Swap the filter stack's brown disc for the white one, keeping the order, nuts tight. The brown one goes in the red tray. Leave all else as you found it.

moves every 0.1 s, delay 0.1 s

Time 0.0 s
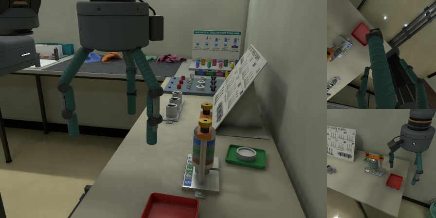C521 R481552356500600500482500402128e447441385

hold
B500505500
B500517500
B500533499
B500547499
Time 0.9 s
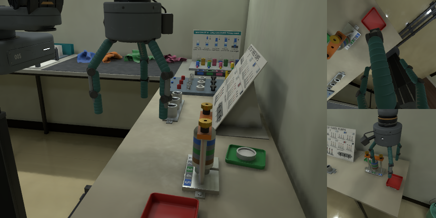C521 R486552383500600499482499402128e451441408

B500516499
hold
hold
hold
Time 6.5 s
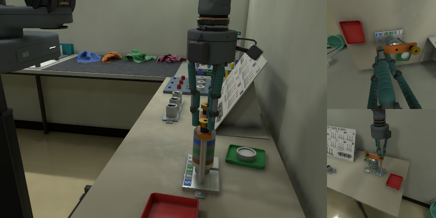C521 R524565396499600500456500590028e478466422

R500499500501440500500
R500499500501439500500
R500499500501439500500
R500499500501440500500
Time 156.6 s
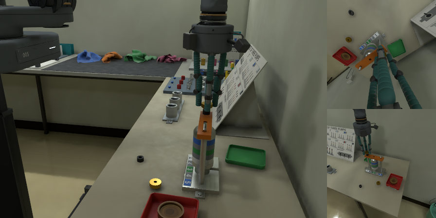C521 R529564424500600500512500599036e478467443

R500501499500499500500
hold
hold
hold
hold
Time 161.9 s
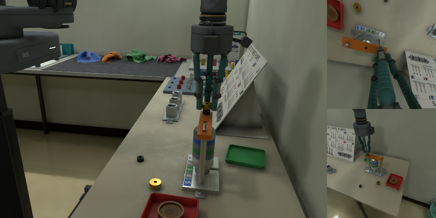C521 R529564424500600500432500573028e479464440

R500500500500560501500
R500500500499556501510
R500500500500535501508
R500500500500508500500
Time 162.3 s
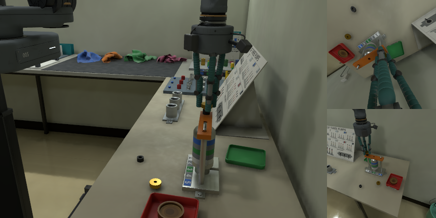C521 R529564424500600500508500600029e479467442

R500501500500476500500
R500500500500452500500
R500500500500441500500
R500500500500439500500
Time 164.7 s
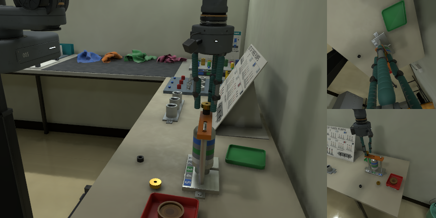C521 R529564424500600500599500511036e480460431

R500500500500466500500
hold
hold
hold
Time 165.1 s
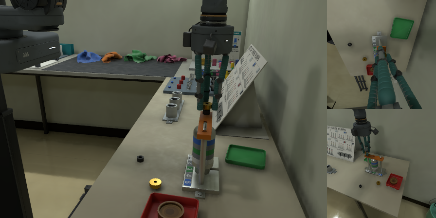C521 R529564424500600500586500551029e480460430

hold
hold
R500500500500525500500
R500500500500550500500e501499507
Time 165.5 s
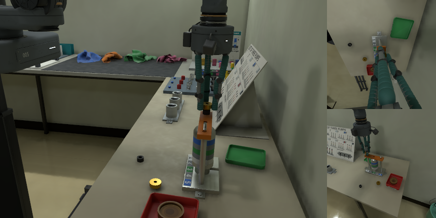C521 R529564424500600500588500547027e480460430

R500500500500560500490
R500500500500560500500
R500500500500560500500
R500500500500560500500
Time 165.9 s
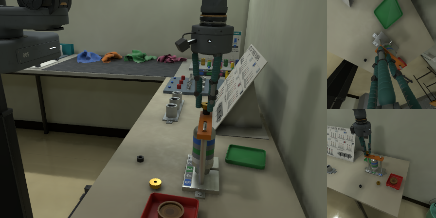C521 R529564424500600500593500462027e480460433

R500500500500560500500
R500500500500560500500
R500500500500561501500
R500500500500561501500
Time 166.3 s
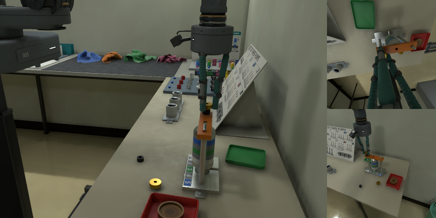C521 R529564424500600500529500404027e480460435

R500500500500560500500
R500500500500560500500
R500500500500560501500
R500500500500560501500
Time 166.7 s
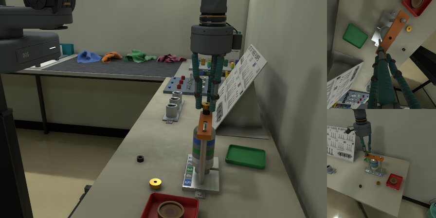C521 R529565424501600500443501418027e480461436

R500500500500561501500
R500500500499561500500
R500500500499560500500
R500500500500560501500
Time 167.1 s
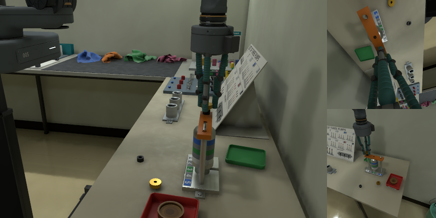C521 R529565424500600500400500493027e480462438

R500500500500560501500e498508507
R500500500500561500500
R500500500499561500500
R500500500500560501500
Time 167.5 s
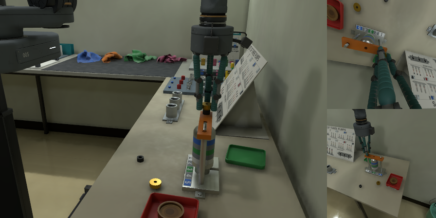C521 R529565424500600500424500565027e479465441

R500500500500560501500
R500500500499556501510
R500500500499535501509
R500500500500507500500
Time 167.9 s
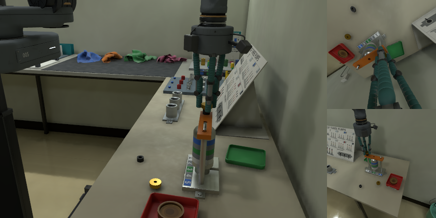C521 R529564424500600500508500600030e479467442

R500500500500476500500
R500500499500452500500
R500500500500441500500
R500500500500440500500
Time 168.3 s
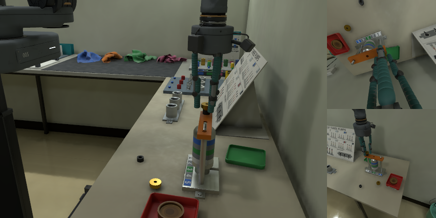C521 R529565424500600500465500594037e479466442

R500500501500440500500
R500500500501439500500
R500500500501439500500
R500500499500440500500
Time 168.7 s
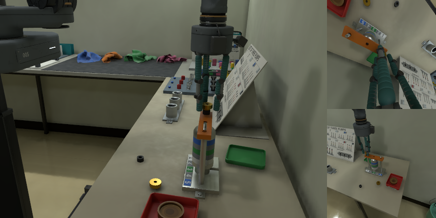C521 R529565424500600500409500542037e480464440

R500500500500440500500
R500500500500440500500
R500500500501440500500
R500500500501440500500
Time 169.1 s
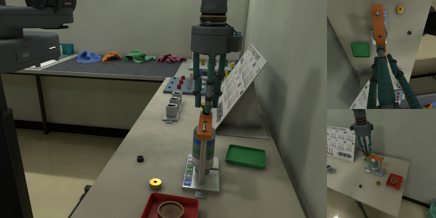C521 R529565424500600499416500446037e480462438

R500500500501440500500
R500500500500439500500
R500500500500439500500
R500500500500440500500
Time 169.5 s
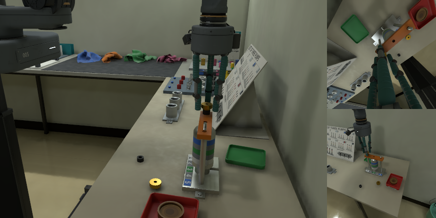C521 R529565424500600500479500402037e480460436

R500500500501440500500
R500500500501440500500
R500500499500440500500
R500500500500440500500
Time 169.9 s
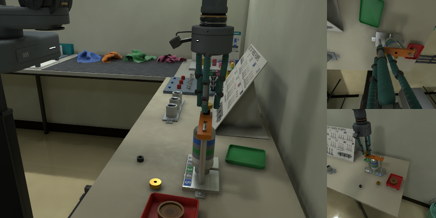C521 R529565424500600500563500422037e480460433

R500500500500440500500
R500500500500440500500
R500500500500439500500
R500499500501444500484
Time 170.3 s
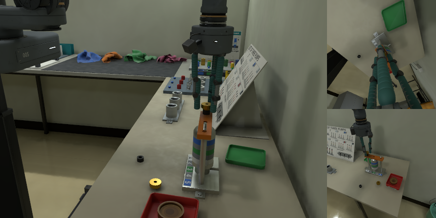C521 R529565424500600500599500511037e480460432

R500499500501466500500
R500500500
R500501500500499500500
hold
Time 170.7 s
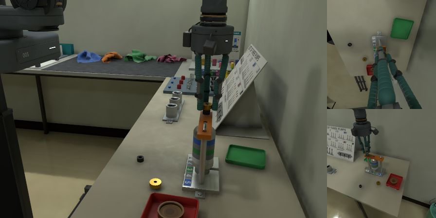C521 R529564424500600500586500551029e480460430

hold
hold
R500500500500500500490
hold
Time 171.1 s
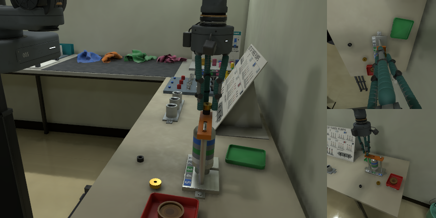C521 R529564424500600500586500551028e480460430

hold
R500500500500525500500
R500500500500550500500e502500507
R500500500500560500500
R500501500499560500500
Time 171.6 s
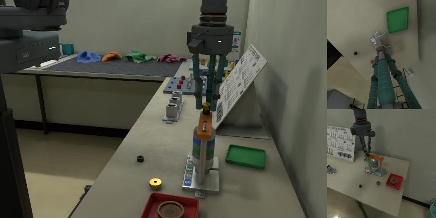C521 R529564424500600500600500506027e480460432

R500501500500561501500
R500501500500561501500
R500501500500560500500
R500501500500560500500
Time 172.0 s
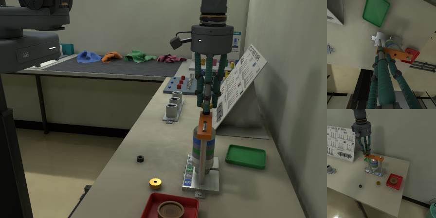C521 R529565424500600500567500426027e480460434

R500501500500561501500
R500501500500561501500
R500501500500561501500
R500501500500561500500
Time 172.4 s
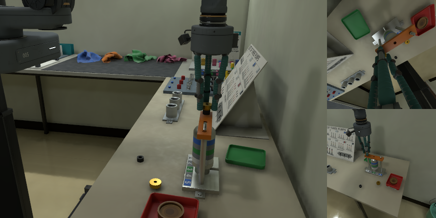C521 R529565424500600500484500401027e480460436

R500501500500560500500
R500501500500560501500
R500501500500561501500
R500501500500558501500
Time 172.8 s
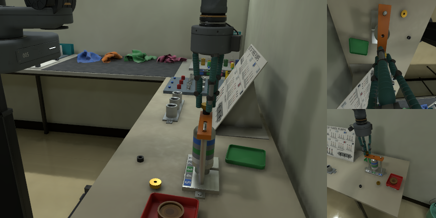C521 R529565424500600500413500451027e480462437

R500501500500543500500
R500501500500528500500
R500501500500520500500
R500501500500519500500
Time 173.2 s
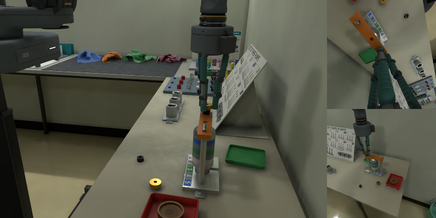C521 R529565424500600500400500503027e480463439

R500501500500519500500
R500501500500519501500
R500501500500519501500
R500501500500519500500
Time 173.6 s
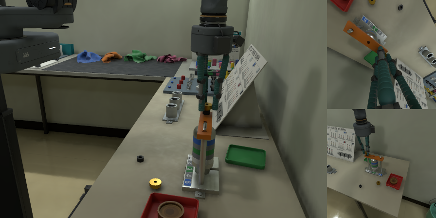C521 R529565424500600500406500533027e480463439

R500500500500497500500
hold
hold
hold
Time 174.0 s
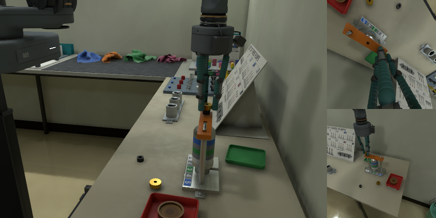C521 R529565424500600500406500535027e480463439

hold
R500500500500498500512
hold
R500500500500499500500
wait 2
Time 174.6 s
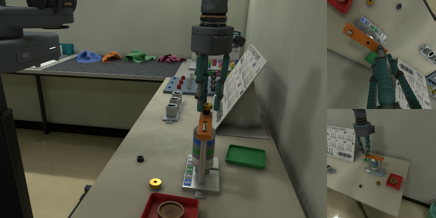C521 R529565424500600500406500534040e480463439

R500496500
R500491500
R499483499
R496478498500500500496
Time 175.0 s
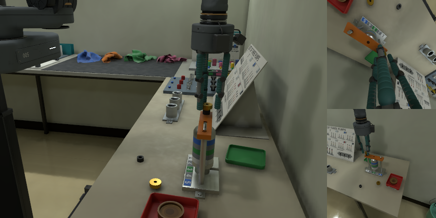C521 R529563424500600500406500534040e479462439

R492480496
R486489494
R479504491
R473518490
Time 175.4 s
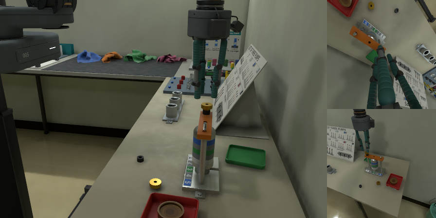C521 R525555422500600500406500534036e475457439

R468529490
R465535492
R464538496
R465539500
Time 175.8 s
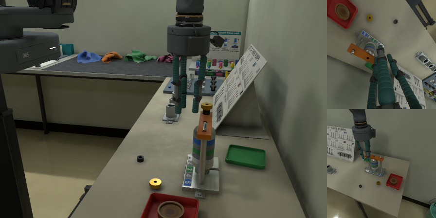C521 R512567418500600500406500534036e471456437

R465538505
R465538509
R467538513
R469538514
